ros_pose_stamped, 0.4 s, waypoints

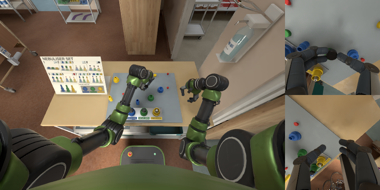R 455 -288 987, 0 0 -100, -72 -70 0, 34, tips 0 -26 145, 12 25 147, -12 25 146. L 572 -31 931, 2 -2 -100, 66 -75 3, 19, tips 0 19 129, 12 -18 130, -12 -19 130. Base. Head 0 60. Camera 100 -1 1631, 50 0 -87, 0 -100 0
right_pose: {position: {x: 0.4546, y: -0.2879, z: 0.9872}, orientation: {x: -0.922, y: 0.388, z: 0.000, w: 0.001}}
right_gripper: {position: 0.0335}
right_thumb: {thumb_x: 0.0000, thumb_y: -0.0257, thumb_z: 0.1452}
right_index: {index_x: 0.0115, index_y: 0.0248, index_z: 0.1468}
right_middle: {middle_x: -0.0115, middle_y: 0.0251, middle_z: 0.1465}
left_pose: {position: {x: 0.5719, y: -0.0313, z: 0.9309}, orientation: {x: 0.935, y: 0.356, z: 0.007, w: 0.013}}
left_gripper: {position: 0.0195}
left_thumb: {thumb_x: 0.0000, thumb_y: 0.0185, thumb_z: 0.1290}
left_index: {index_x: 0.0115, index_y: -0.0175, index_z: 0.1303}
left_middle: {middle_x: -0.0115, middle_y: -0.0186, middle_z: 0.1302}
base: {forward: 0.0000, left: 0.0000, turn_left: 0.000}
head: {pan: 0.000, tilt: 1.050}

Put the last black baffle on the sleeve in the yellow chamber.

right_pose: {position: {x: 0.4545, y: -0.2878, z: 0.9872}, orientation: {x: -0.922, y: 0.388, z: 0.000, w: 0.001}}
right_gripper: {position: 0.0342}
right_thumb: {thumb_x: 0.0000, thumb_y: -0.0264, thumb_z: 0.1460}
right_index: {index_x: 0.0115, index_y: 0.0249, index_z: 0.1468}
right_middle: {middle_x: -0.0115, middle_y: 0.0253, middle_z: 0.1473}
left_pose: {position: {x: 0.4376, y: -0.0868, z: 0.9241}, orientation: {x: 0.956, y: 0.292, z: 0.004, w: 0.010}}
left_gripper: {position: 0.0046}
left_thumb: {thumb_x: 0.0000, thumb_y: 0.0156, thumb_z: 0.1271}
left_index: {index_x: 0.0115, index_y: -0.0156, index_z: 0.1296}
left_middle: {middle_x: -0.0115, middle_y: -0.0171, middle_z: 0.1296}
base: {forward: 0.0000, left: -0.0002, turn_left: 0.000}
head: {pan: -0.002, tilt: 1.050}
